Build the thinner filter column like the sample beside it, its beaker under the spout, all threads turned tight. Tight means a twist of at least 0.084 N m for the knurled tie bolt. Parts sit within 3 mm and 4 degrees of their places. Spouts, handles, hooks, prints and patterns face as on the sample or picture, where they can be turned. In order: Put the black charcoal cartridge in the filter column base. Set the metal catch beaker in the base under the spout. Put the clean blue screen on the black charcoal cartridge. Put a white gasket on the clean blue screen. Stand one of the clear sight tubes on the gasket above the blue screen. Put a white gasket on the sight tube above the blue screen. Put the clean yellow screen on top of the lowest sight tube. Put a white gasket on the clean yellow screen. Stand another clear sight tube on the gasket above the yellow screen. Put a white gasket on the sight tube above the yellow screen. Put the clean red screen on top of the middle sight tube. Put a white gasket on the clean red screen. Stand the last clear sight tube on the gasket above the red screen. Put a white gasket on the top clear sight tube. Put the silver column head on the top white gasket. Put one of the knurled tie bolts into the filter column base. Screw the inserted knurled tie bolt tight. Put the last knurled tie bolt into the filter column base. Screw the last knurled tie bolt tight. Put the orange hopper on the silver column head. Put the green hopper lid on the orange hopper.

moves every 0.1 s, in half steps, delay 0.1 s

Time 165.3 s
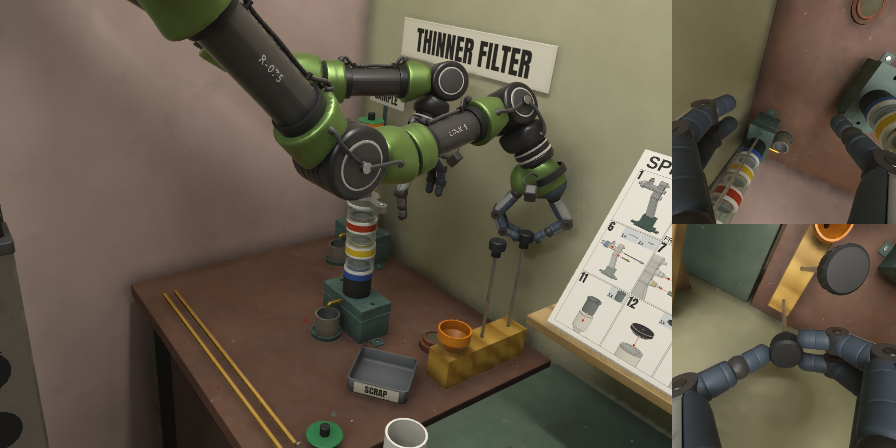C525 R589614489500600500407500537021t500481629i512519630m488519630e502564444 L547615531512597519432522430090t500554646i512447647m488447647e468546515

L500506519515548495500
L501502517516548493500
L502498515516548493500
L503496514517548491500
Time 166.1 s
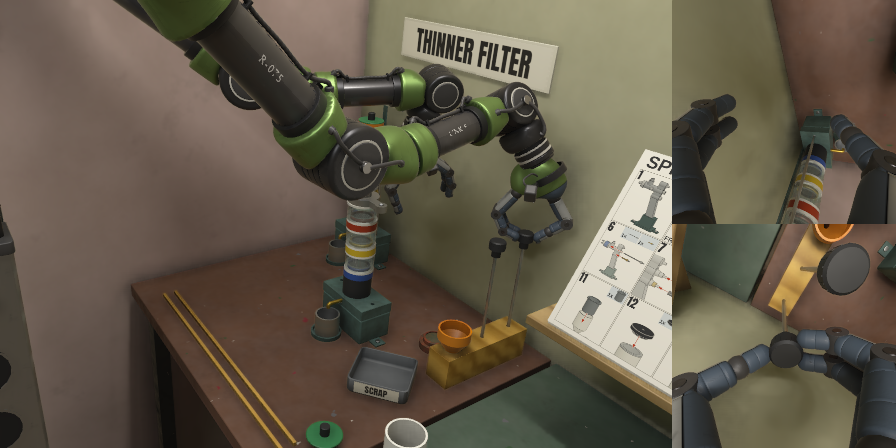C525 R589614489500600500407500537021t500481629i512519630m488519630e502564444 L549615537531592524408536481090t500554646i512447647m488447647e463554511

L486480508519546492500
L480476506519546495500
R496496500 L474474505520546498500
R497484501 L466472503519546500500
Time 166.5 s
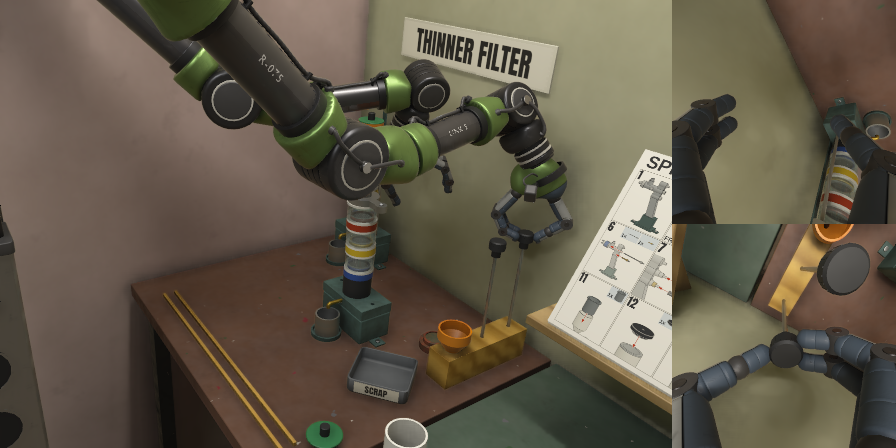C525 R589614489500600500407500537021t500481629i512519630m488519630e502564444 L548612538541588524409540510090t500554646i512447647m488447647e455562509

R497468501 L458472500520546502500
R498438499 L447470499520546502500
R497414501 L439468496519544504500
R495398501 L431468494517544506500
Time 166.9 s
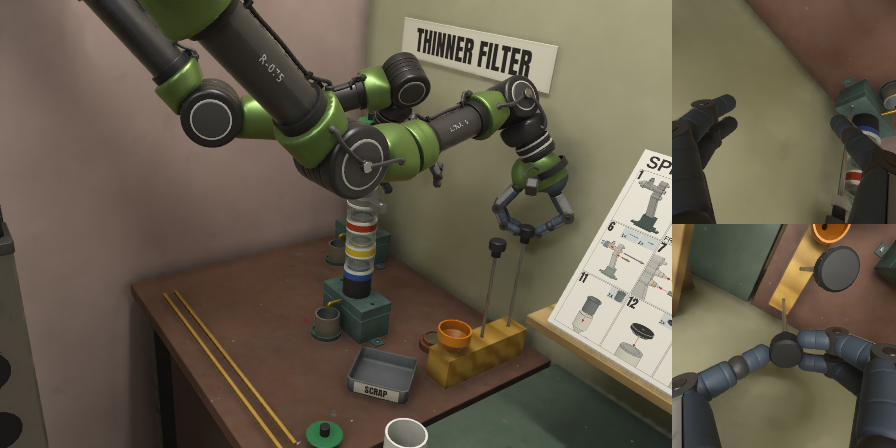C525 R589610489500600500407500537021t500481629i512519630m488519630e502564445 L542607539547586521416537539090t500554646i512447647m488447647e447570507

R487396506500498500500 L426470491514542508500
R467400520500488500500 L421474488511542509500
R444406539500478500500 L418476485511540509500
R420414555500468500500 L412480484508538510500
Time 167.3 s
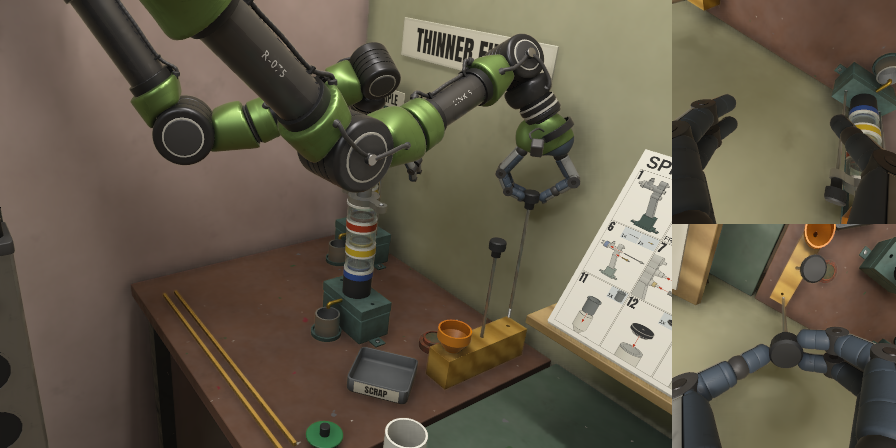C525 R587593490500600500406500535021t500481629i512519630m488519630e504562446 L531602537549586516427530562090t500554646i512447647m488447647e435577505

R408420564499462502500 L409484480504538509500
R400426568499460502500 L406488478501536510500
R398430572499460502500 L405492475499536509500
R396434573500458500500 L404496473498536508500
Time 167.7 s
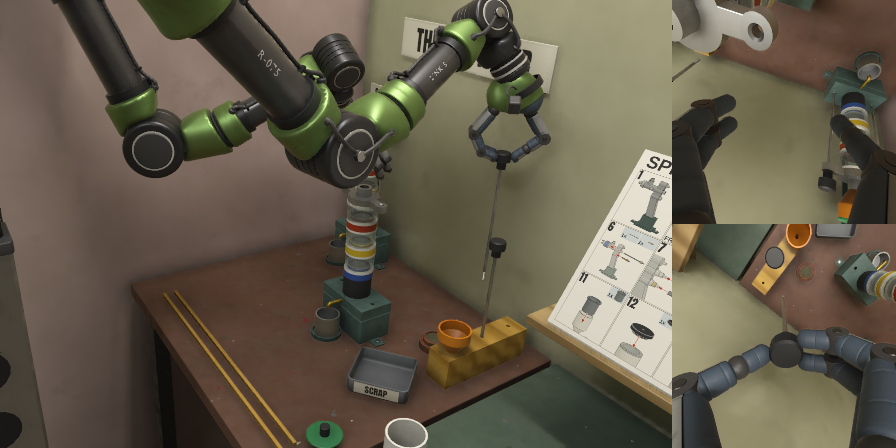C525 R574580501500600500401500516021t500481629i512519630m488519630e499563451 L516600534547588508441524577090t500554646i512447647m488447647e423583504

R396436573500458500500 L407500472496538507500
R396438573502458501500 L410506471496540507500
R396438573502458501500 L413510473495542504500
R397436571500458500500 L418518474497544501500
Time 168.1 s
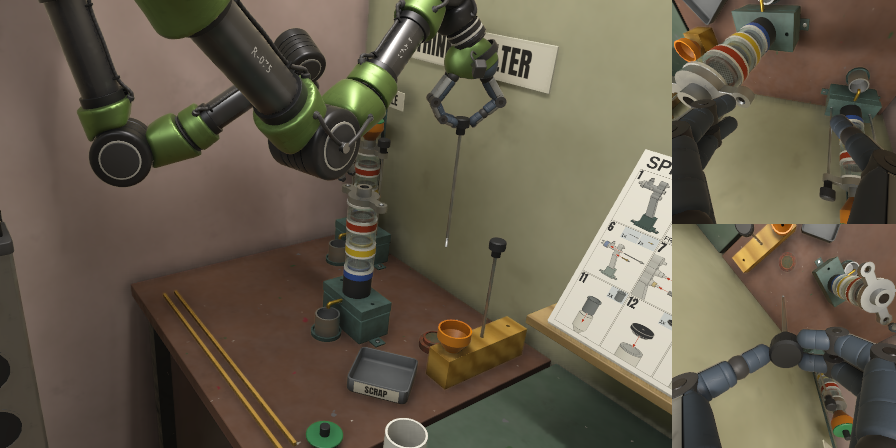C525 R556569513500600500400500492021t500481629i512519630m488519630e493563457 L501600530544590497459523588090t500554646i512447647m488447647e409587502

R397434571500458500500 L424528475497544498500
R400436568500458500500 L432548478498540496500
R408440564501462503500 L442562479498536496500
R424454552501468503500 L460568485499524497500
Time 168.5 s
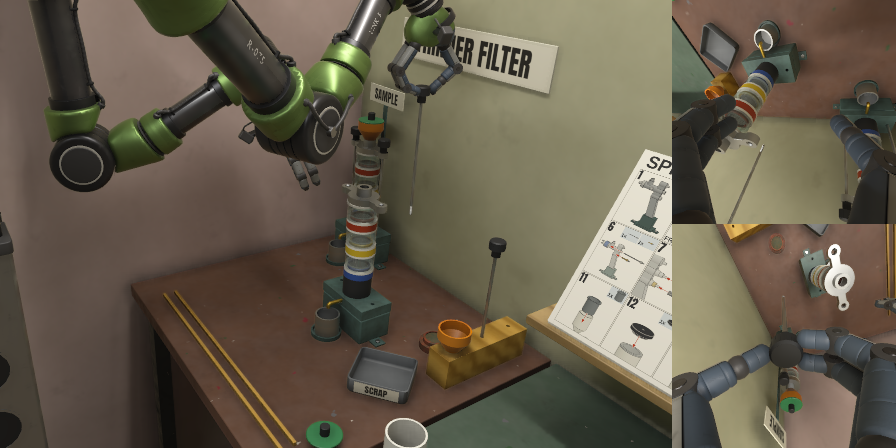C525 R539559526501600500405500468021t500481629i512519630m488519630e487560465 L488604526541590484482525595090t500554646i512447647m488447647e393589500

R442470538500478500500 L477560491499514497500
R467486520500486500500 L491540495
R486494508 L498520496
hold
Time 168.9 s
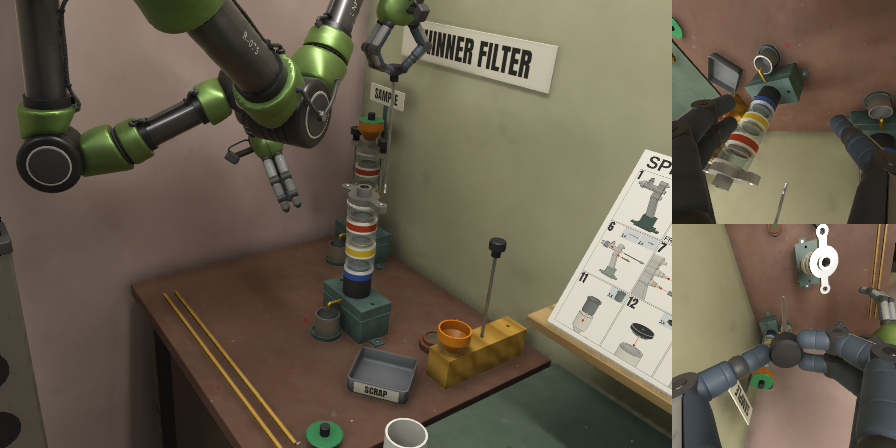C525 R529553534500600500411500454021t500481629i512519630m488519630e484556470 L482615524541589479493526596090t500554646i512447647m488447647e382589497

hold
hold
R498498496
hold
hold
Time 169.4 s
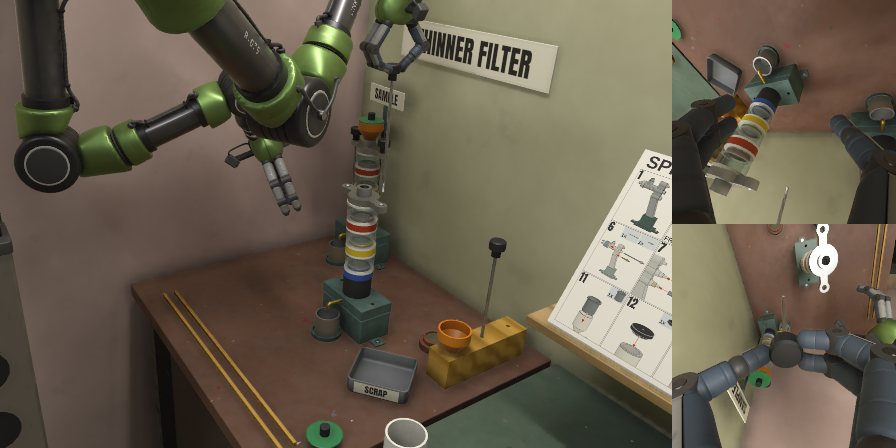C525 R528553534500600500412500453021t500481629i512519630m488519630e484556470 L482615524541589479493526596090t500554646i512447647m488447647e382589497

R499498495 L499498497
hold
hold
R500498496
L499498497
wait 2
R499494497 L499494497
R498480496e500482500 L499480497e504482500
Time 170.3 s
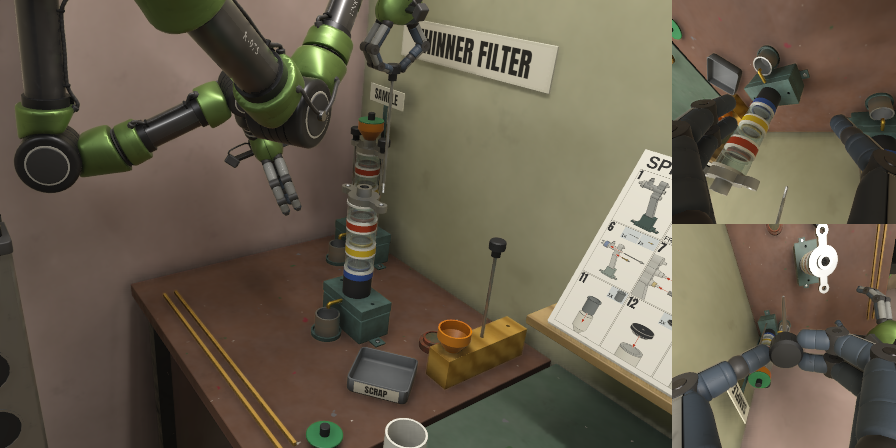C525 R529553534500600500412500453021t500481629i512519630m488519630e484556470 L483615524541589479493526596090t500554646i512447647m488447647e382589497

R498462496e500464500 L499462497e504464500
R498444496e502448501 L499446497e504450500
R498440496e503442502 L499440497e506446501
R499442497e502444501 L499442497e504446500
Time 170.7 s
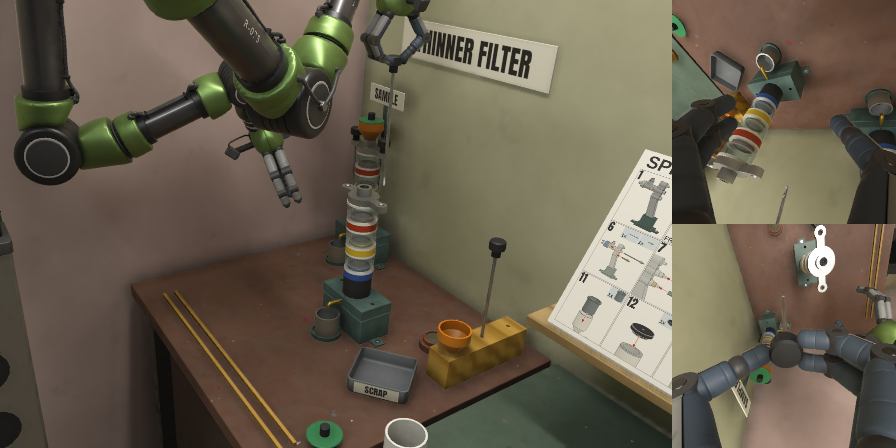C525 R529548534500600500412500453021t500481629i512519630m488519630e484552470 L483610524541589479493526596090t500554646i512447647m488447647e382584497

R499454497e501452498 L499456497e502450501
L499474497e500466500
hold
hold
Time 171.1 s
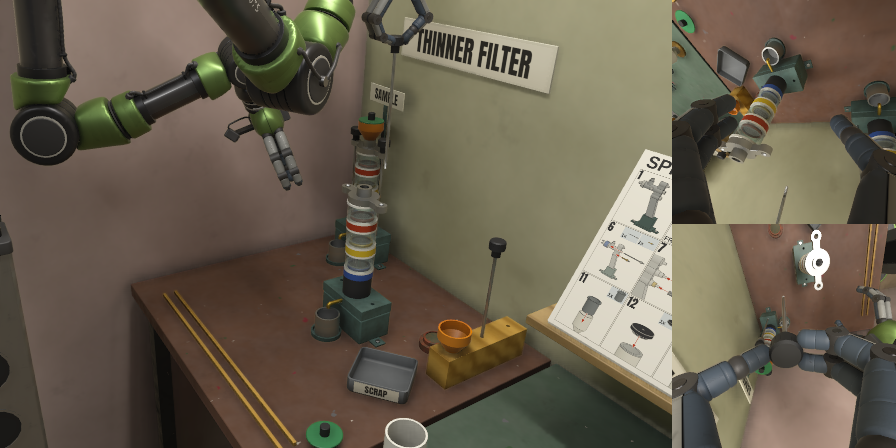C525 R528540534500600500412500453021t500481629i512519630m488519630e484544470 L483602524541589479493526596090t500554646i512447647m488447647e382576497

hold
hold
B495500500
B482500500
B466499499
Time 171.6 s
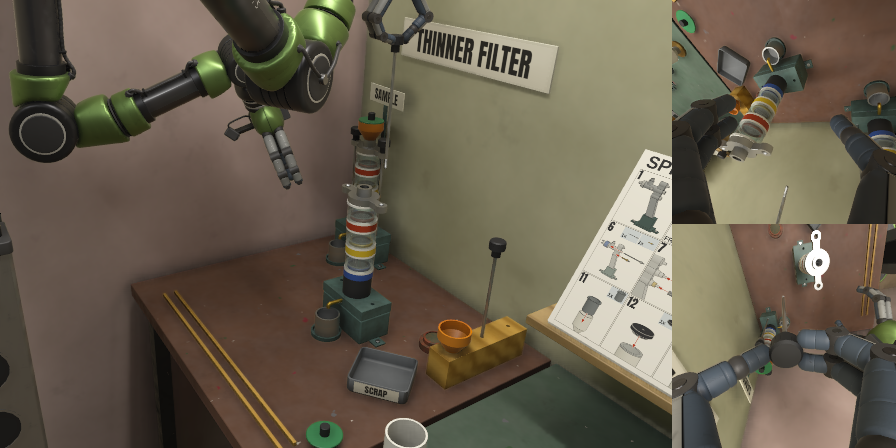C525 R528540533500600500412500453021t500481629i512519630m488519630e483543469 L483602524541589479493526596090t500554646i512447647m488447647e381576496

B455499499
B453499499
B461500500
B477500500
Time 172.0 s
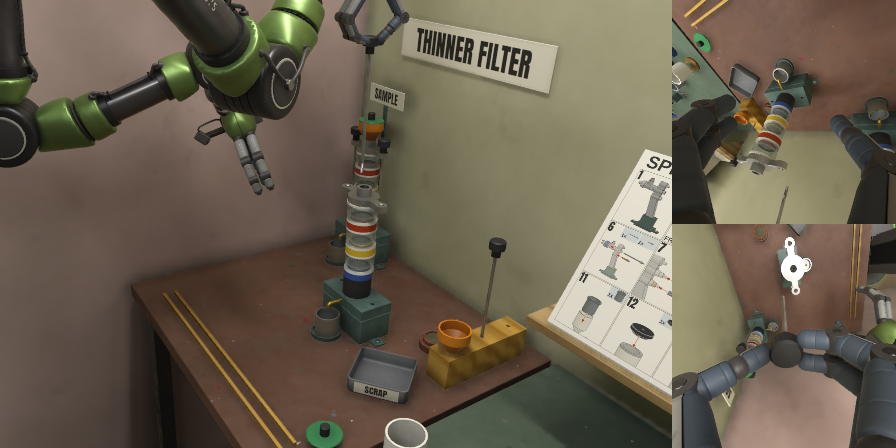C525 R513539523500600500412500453021t500481629i512519630m488519630e469544460 L468602513541589479494526596090t500554646i512447647m488447647e366576487

hold
L521510515
hold
hold
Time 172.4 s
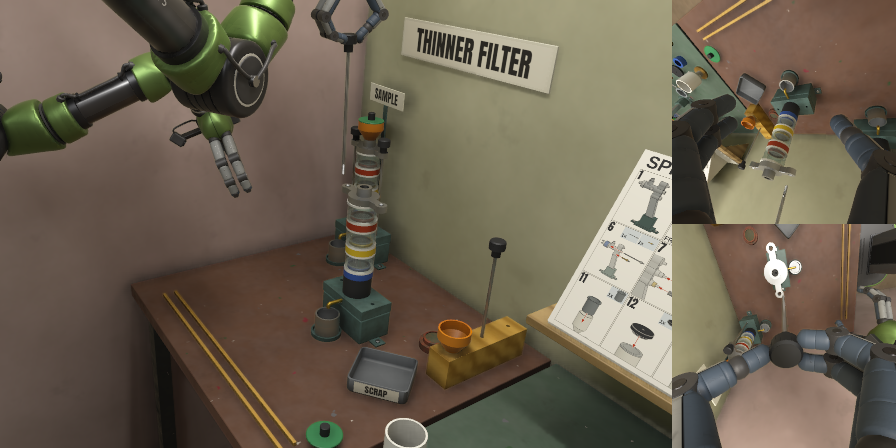C525 R508539519500600500412500453021t500481629i512519630m488519630e465543456 L463602510541589479493526596090t500554646i512447647m488447647e363576484

hold
hold
hold
hold
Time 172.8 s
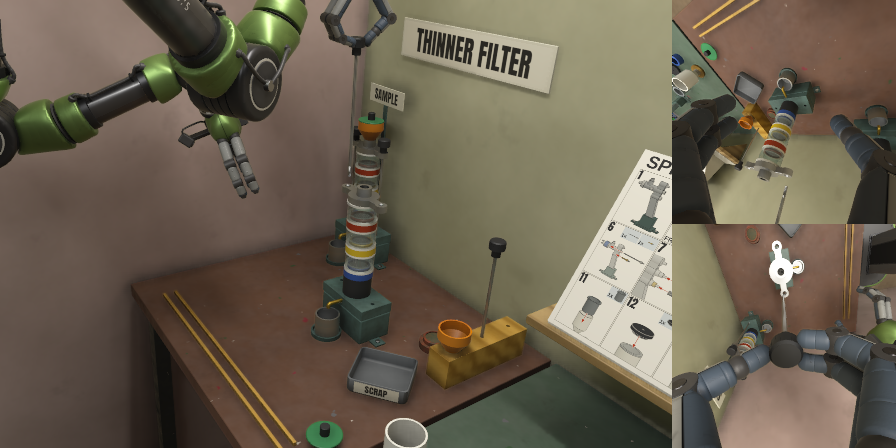C525 R509539520500600500412500453021t500481629i512519630m488519630e464544457 L463602510541589479493526596090t500554646i512447647m488447647e362576484

hold
hold
hold
hold
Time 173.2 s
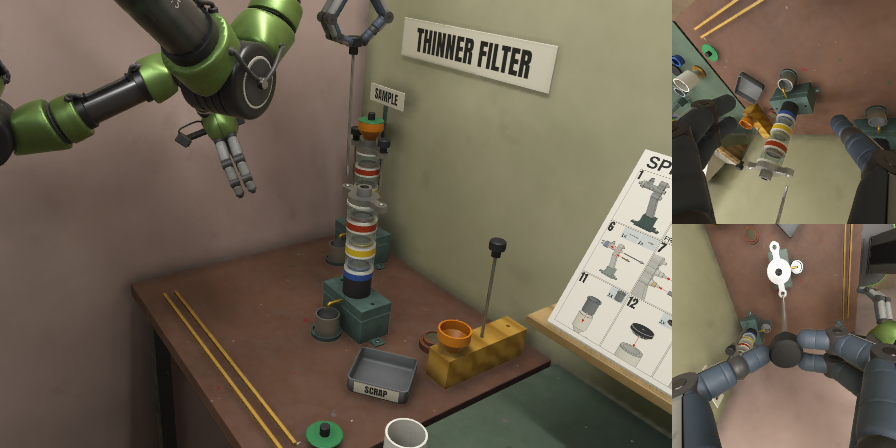C525 R510540520500600500412500453021t500481629i512519630m488519630e465543456 L464602511541589479493526596090t500554646i512447647m488447647e363576484

hold
R493500491 L496496495
R500508493
R504514493
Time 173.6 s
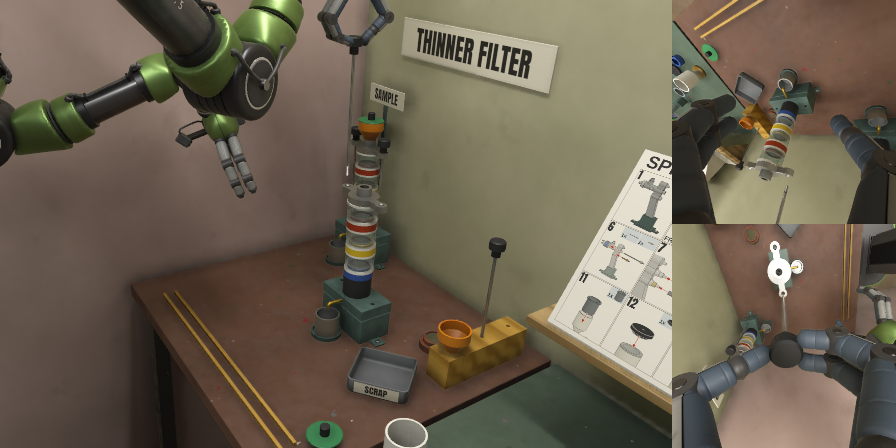C525 R509539520500600500412500453021t500481629i512519630m488519630e464544456 L463602510541589479493526596090t500554646i512447647m488447647e362576484

R504514493
R500514493
R498512492
R497512493
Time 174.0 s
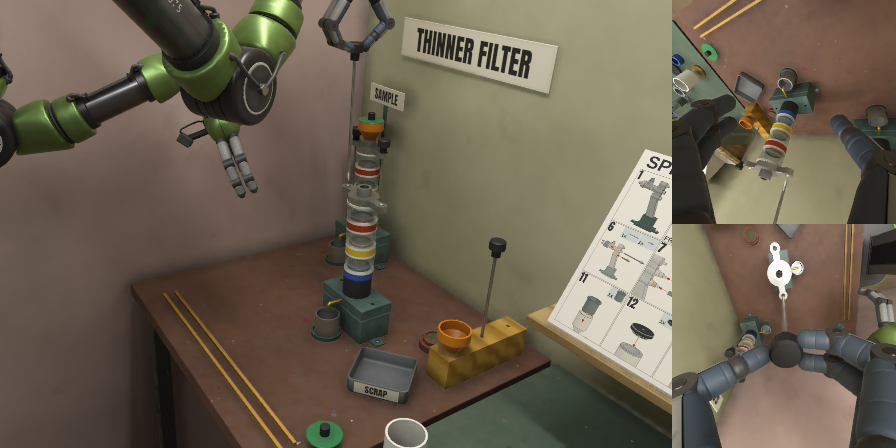C525 R510542519500600500412500453021t500481629i512519630m488519630e464545455 L464602511541589479493526596090t500554646i512447647m488447647e363576484

R496510495
R498508496
hold
hold
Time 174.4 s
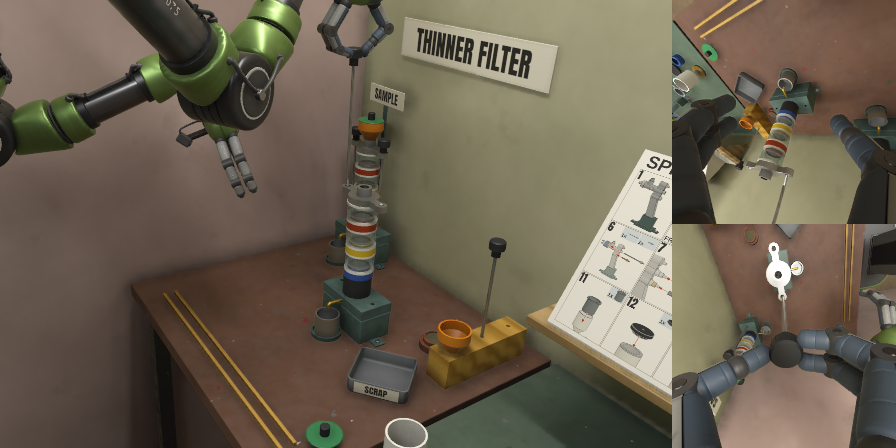C525 R509544519500600500412500453021t500481629i512519630m488519630e463546454 L463602510541589479493526596090t500554646i512447647m488447647e363576484

hold
hold
hold
R498504496
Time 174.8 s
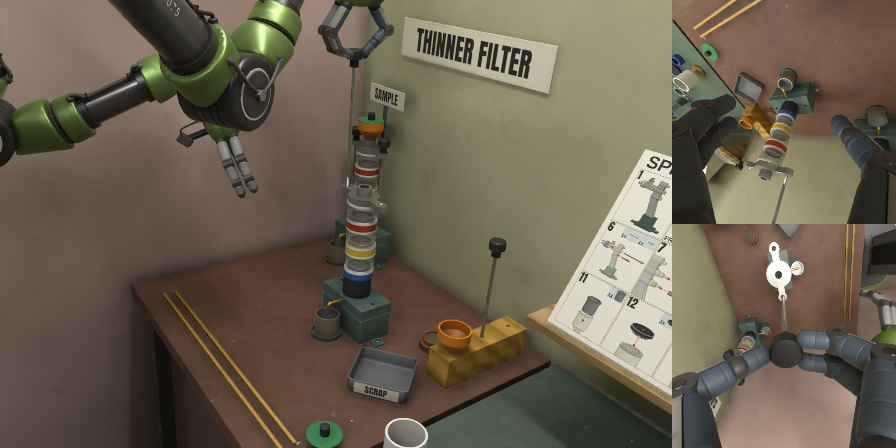C525 R510545519500600500412500453021t500481629i512519630m488519630e464546454 L464602511541589479493526596090t500554646i512447647m488447647e363576484

R498514496
R498534496
R499552497500502500500
R499570497500508500500
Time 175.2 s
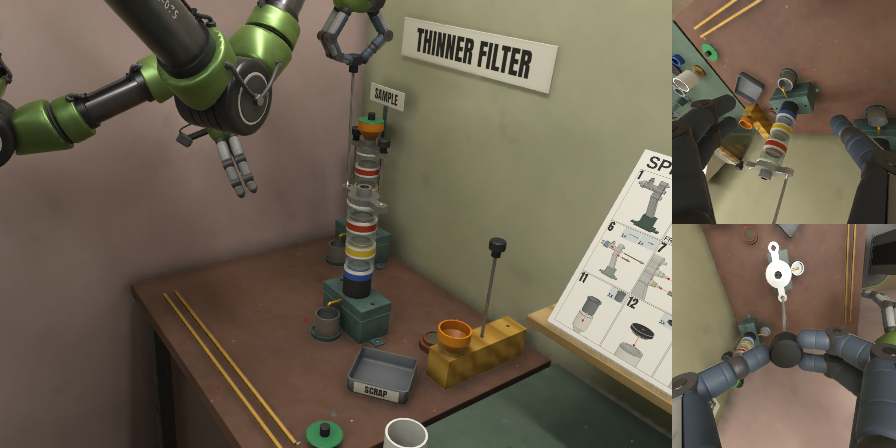C525 R509548519500600500412500453021t500481629i512519630m488519630e463548453 L464602511541589479493526596090t500554646i512447647m488447647e363576484

R501582498500518500500
R501588498500528500500
R501588498499538502500
R501586498501544503500
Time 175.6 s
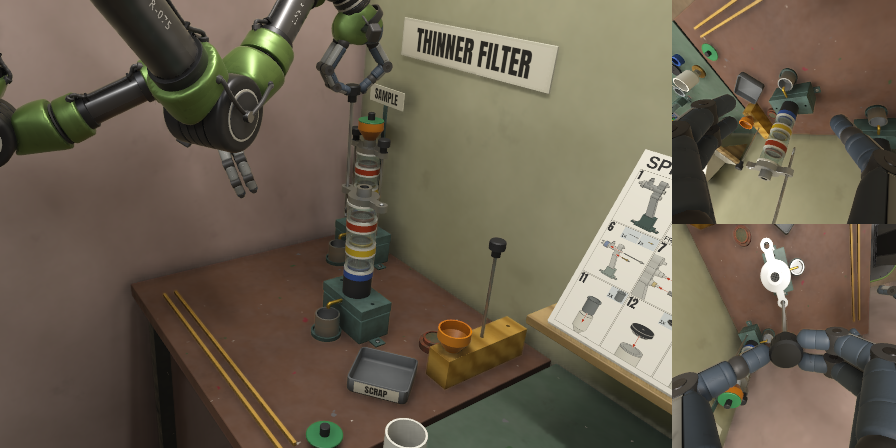C525 R510562519500600500407499463021t500481629i512519630m488519630e460552449 L464602511541589479493526596090t500554646i512447647m488447647e363576484

R501586498501546503500
R501586498500546500500
R501586498500546500500
R501584498500546500500
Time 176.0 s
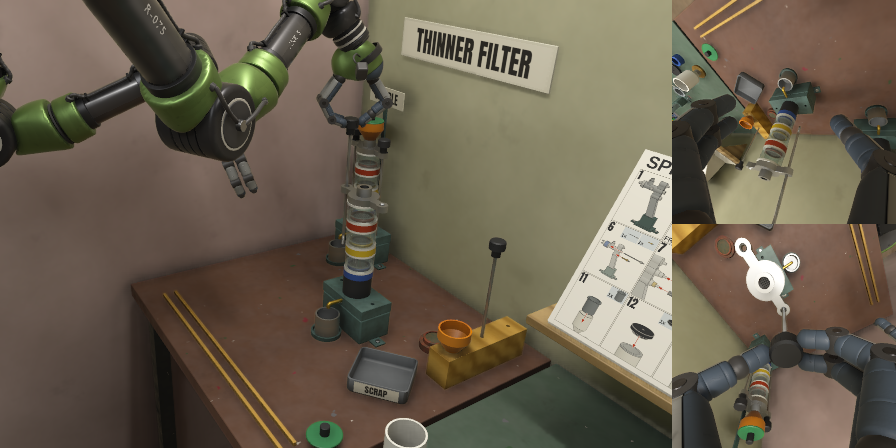C525 R510577519498600500401498489021t500481629i512519630m488519630e458555446 L464602511541589479493526596090t500554646i512447647m488447647e363576484

R499582497499544502500
R499570497499534502500
R499554497500522500500
R499530497
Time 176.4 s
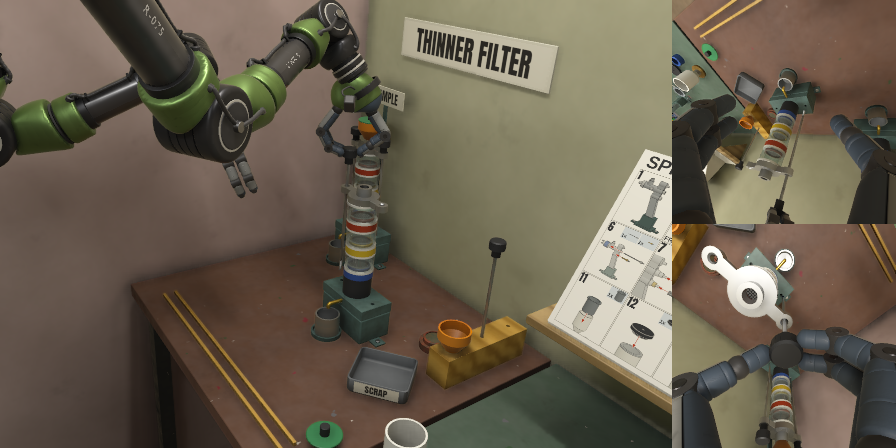C525 R510590519497600500401497512021t500481629i512519630m488519630e457555446 L464602511541589479493526596090t500554646i512447647m488447647e363576484

R498514496500504500500
hold
hold
hold
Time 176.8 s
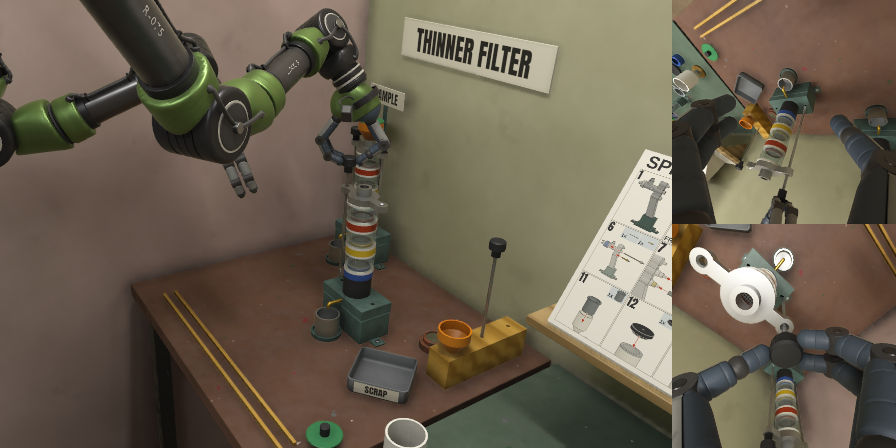C525 R510593519497600500401497515021t500481629i512519630m488519630e457556446 L464602511541589479493526596090t500554646i512447647m488447647e363576484

hold
hold
R500496500
hold
hold
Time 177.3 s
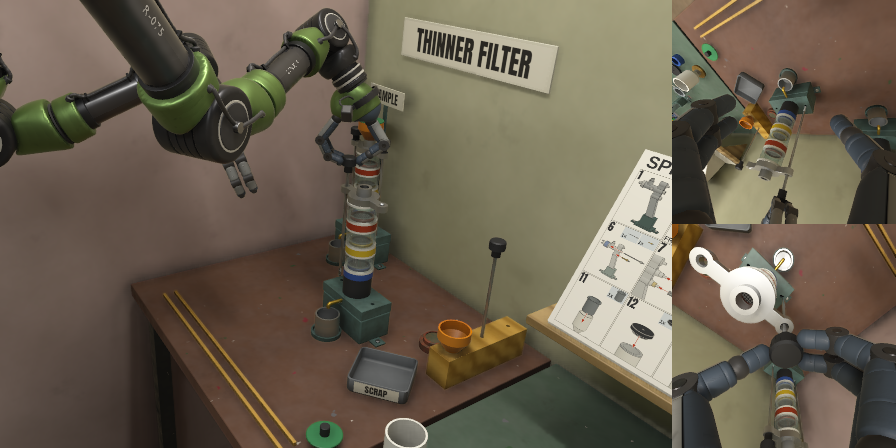C525 R510593519497600500401497515021t500481629i512519630m488519630e457556446 L464602511541589479493526596090t500554646i512447647m488447647e363576484

hold
R499498497501500498500
R498500496
R498502496499500497500
R498504496500500496500
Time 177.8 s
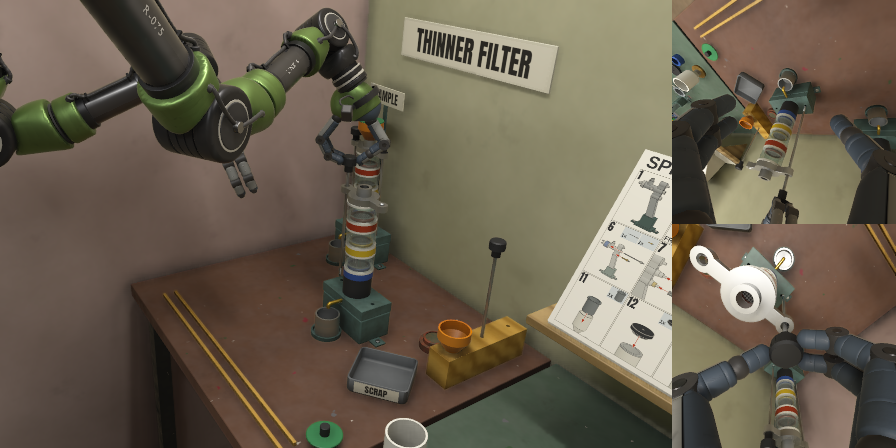C525 R511593519498600500401498515021t500481629i512519630m488519630e457556446 L464602511541589479493526596090t500554646i512447647m488447647e363576484

R498504496
hold
hold
R499500497
